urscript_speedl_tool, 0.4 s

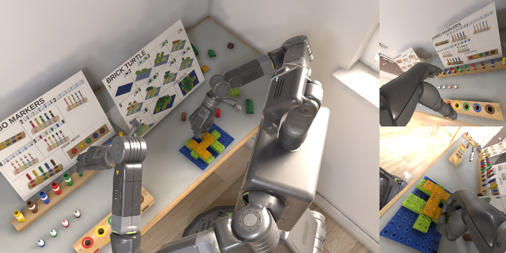R 107 1422 862, 6 100 -1, -69 3 -72, 1, tips 17 34 106, 19 57 107, 7 43 74, -10 40 66, -21 39 59. L -212 1119 556, 0 100 0, 95 0 -32, 96, tips 15 12 123, 21 -106 124, 4 -106 125, -13 -107 122, -28 -104 102. Base. Camera 1455, 3 85 53, 100 -4 0

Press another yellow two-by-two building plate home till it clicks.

speedl(in_tool([-0.001, 0.001, 0.045, 0.00, 0.00, 0.00]), a=5) # right
rq_move(255) # right
set_thumb([0.001, 0.007, -0.005]) # right
set_index([0.002, -0.007, -0.005]) # right
set_middle([0.000, 0.000, -0.013]) # right
set_ring([0.000, 0.000, -0.010]) # right
set_little([0.000, 0.001, -0.006]) # right
speedl(in_tool([-0.004, 0.002, 0.000, 0.00, 0.00, 0.00]), a=5) # left
rq_move(0) # left
set_thumb([0.000, 0.000, 0.000]) # left
set_index([0.000, 0.000, 0.000]) # left
set_middle([0.000, 0.000, 0.000]) # left
set_ring([0.000, 0.000, 0.000]) # left
set_little([0.000, 0.000, 0.000]) # left
set_base([0.000, 0.000, 0.000])
